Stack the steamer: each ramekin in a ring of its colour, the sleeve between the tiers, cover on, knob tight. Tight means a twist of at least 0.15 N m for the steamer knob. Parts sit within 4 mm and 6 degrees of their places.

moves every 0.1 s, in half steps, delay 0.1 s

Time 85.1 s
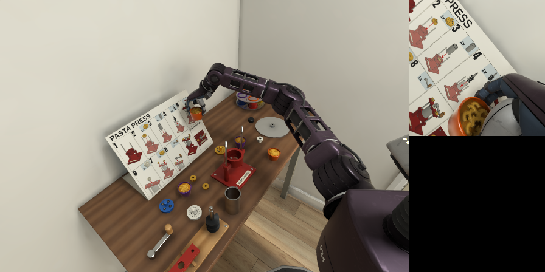C541 R483626439500600500408500539045t513510605i520567605m505567605r492535548l482535543e565599407

B501495497
B502487492
B503478486
B504470480
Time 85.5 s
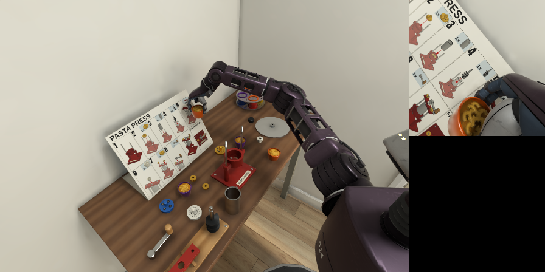C541 R486626446500600500409500541045t513510605i520567605m505567605r492535548l482535543e568599413

B505462475
B505456471
B506451468
R502498496 B506447465
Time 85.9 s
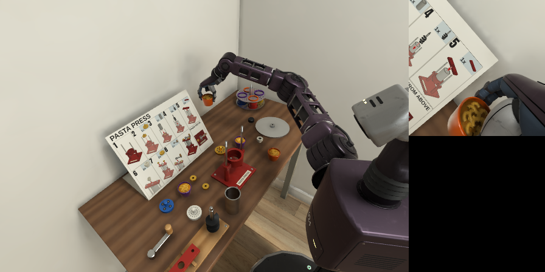C541 R500626474500600500413500549045t513510605i520567605m505567605r492535548l482535543e578599433

B506445464
B506445463
B507445464
B506447465
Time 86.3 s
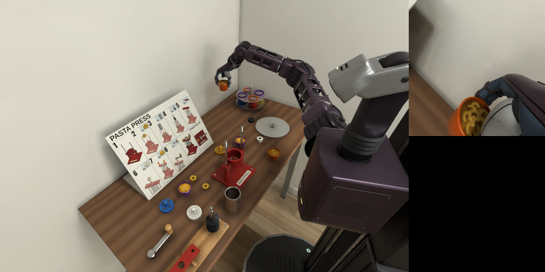C541 R522627507500600500419500559045t513510605i520567605m505567605r492535548l482535543e594599458

B506452468
B505457471
B505463475
B504470480
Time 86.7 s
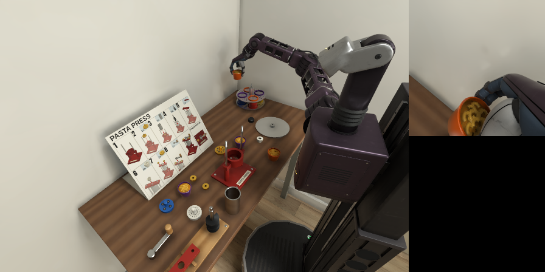C541 R541627532500600500425500566045t513510605i520567605m505567605r492535548l482535543e609599476

B503478486
B501488492
hold
hold
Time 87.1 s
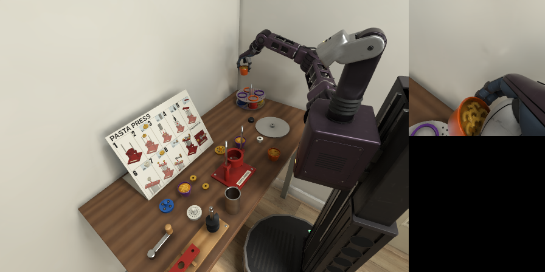C541 R548627540500600500427500568045t513510605i520567605m505567605r492535548l482535543e615599482

hold
hold
hold
hold
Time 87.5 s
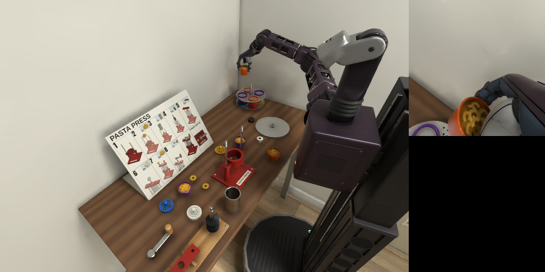C541 R548627540500600500427500568045t513510605i520567605m505567605r492535548l482535543e614599482

hold
R514500509
R531504524
R544514539500498500500
